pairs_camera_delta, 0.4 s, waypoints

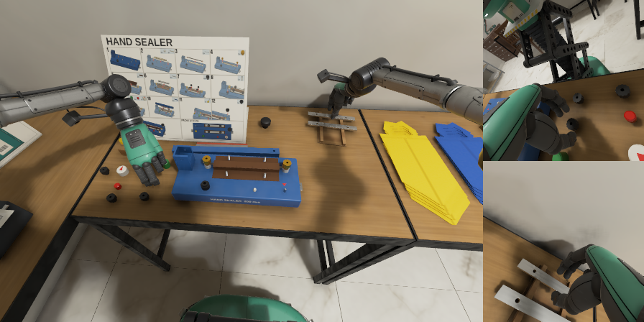R 318 -172 709, 1 62 79, 20 -77 60, 29, tips 15 25 125, 23 69 126, 7 69 125, -10 40 66, -22 39 60. L -248 36 553, 1 61 79, -49 -68 54, 33, tips 16 -22 125, 24 -71 125, 7 -70 125, -10 -40 66, -21 -39 60. Base. Head 4 43. Camera 495, -1 -62 -79

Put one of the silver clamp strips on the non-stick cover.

R: position x=+0 y=+7 z=+8 grip=-4 thumb thumb_x=+0 thumb_y=+4 thumb_z=+0 index index_x=+0 index_y=-3 index_z=+0 middle middle_x=+0 middle_y=-2 middle_z=+0 ring ring_x=+0 ring_y=+0 ring_z=-1 little little_x=+1 little_y=+0 little_z=+0 | L: position x=+0 y=+0 z=+0 grip=+1 thumb thumb_x=+0 thumb_y=+0 thumb_z=+0 index index_x=+0 index_y=+0 index_z=+0 ring ring_x=+0 ring_y=+0 ring_z=+0 little little_x=+0 little_y=+0 little_z=+0 | base forward=+0 left=+0 turn_left=+0.0
